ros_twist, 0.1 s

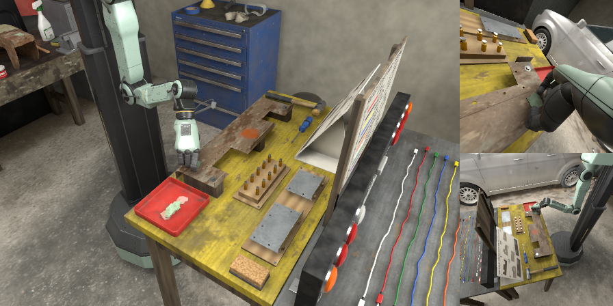R 479 4 859, 0 0 -100, 83 -56 0, 20, tips 22 29 129, 23 82 131, 8 53 89, -13 48 80. Base. Camera 1271 -412 1628, -63 46 -63, 59 80 -1

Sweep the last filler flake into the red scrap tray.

twist: {linear: {x: 0.000, y: 0.000, z: 0.000}, angular: {x: 0.00, y: 0.00, z: 0.00}}
gripper: {position: 0.018}
thumb: {thumb_x: 0.005, thumb_y: 0.022, thumb_z: -0.004}
index: {index_x: 0.004, index_y: -0.019, index_z: -0.008}
middle: {middle_x: 0.000, middle_y: -0.005, middle_z: -0.026}
ring: {ring_x: 0.000, ring_y: 0.000, ring_z: -0.026}
cmd_vel: {linear: {x: 0.000, y: 0.000}, angular: {z: 0.00}}
